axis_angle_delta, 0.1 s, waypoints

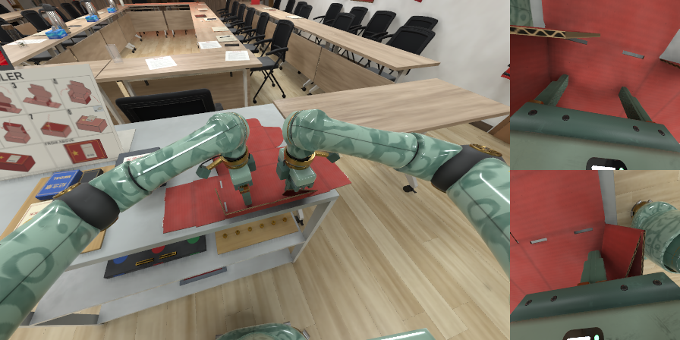R 488 -148 26, 1 1 -100, -99 -17 -1, 0. L 521 -16 16, 2 -11 -99, 99 16 0, 94. Base. Head -8 48. Camera 213 -10 437, 66 -9 -75, -13 -99 0

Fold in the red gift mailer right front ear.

right position: 1.4 -0.7 0.5; rotation: 0.39 0.92 0.05 0.2
left position: 0.0 0.0 -1.2; rotation: 0.32 0.13 0.94 1.0; gripper: 9.4
base: 0.0 0.0 0.0
head: 0.3 0.0
